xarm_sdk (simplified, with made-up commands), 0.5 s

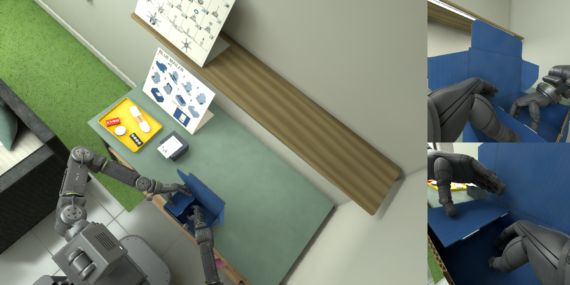R 451 -50 23, -17 48 -86, 93 37 2, 22, tips 12 22 105, 17 57 105, 3 57 105, -10 57 102, -23 59 92. L 453 14 107, 3 -82 -58, -88 25 -40, 81, tips 15 8 103, 18 -89 104, 3 -89 106, -10 -90 102, -24 -88 86. Base. Camera 186 -206 1505, 39 20 -90, 67 -73 12
right.set_servo_cartesian([450.7, -50.5, 23.1, 178.4, -30.2, 112.4])
right.set_gripper_position(232)
right.move_thumb(12.4, 22.1, 104.7)
right.move_index(17.4, 56.8, 105.4)
right.move_middle(3.2, 56.6, 105.2)
right.move_ring(-10.5, 57.1, 102.1)
right.move_little(-23.0, 58.7, 91.6)
left.set_servo_cartesian([453.5, 13.8, 107.1, -145.0, -45.1, -132.3])
left.set_gripper_position(850)
left.move_thumb(15.5, 7.8, 103.2)
left.move_index(17.6, -89.0, 104.2)
left.move_middle(3.3, -89.4, 105.5)
left.move_ring(-10.4, -89.9, 102.3)
left.move_little(-23.7, -87.8, 85.8)
base.move(0.0, 0.0, 0.0)

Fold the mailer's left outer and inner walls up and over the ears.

right.set_servo_cartesian([450.4, -51.3, 12.3, 180.0, -30.8, 111.5])
right.move_thumb(12.5, 22.1, 104.7)
right.move_index(17.4, 56.3, 105.1)
right.move_middle(3.7, 56.7, 105.2)
right.move_ring(-15.6, 72.4, 105.8)
right.move_little(-23.1, 58.9, 91.6)
left.set_servo_cartesian([454.9, 11.8, 100.0, -145.2, -45.2, -131.7])
left.move_thumb(11.2, 6.6, 103.3)
left.move_index(17.6, -88.5, 104.2)
left.move_ring(-10.4, -89.7, 102.3)
left.move_little(-24.0, -87.6, 86.1)
base.move(0.0, -0.1, 0.0)
